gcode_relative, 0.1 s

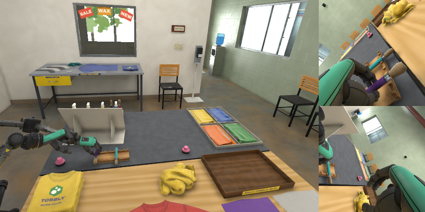R 560 -238 266, 61 -15 -78, 71 54 45, 35, tips 15 22 124, 24 73 125, 7 72 125, -10 40 66, -22 39 60. L 675 -50 54, 33 3 -94, -92 26 -31, 10, tips 15 -36 124, 24 -60 125, 6 -61 125, -10 -43 56, -22 -41 51. Base. Camera 579 -1038 806, 43 81 -41, 89 -45 4

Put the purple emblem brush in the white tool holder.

T1 G91 G1 X0.0 Y0.0 Z0.0 A0.0 B0.0 C0.0 S35.7
T2 G91 G1 X-0.1 Y-0.2 Z3.0 A0.0 B0.0 C0.0 S0.0
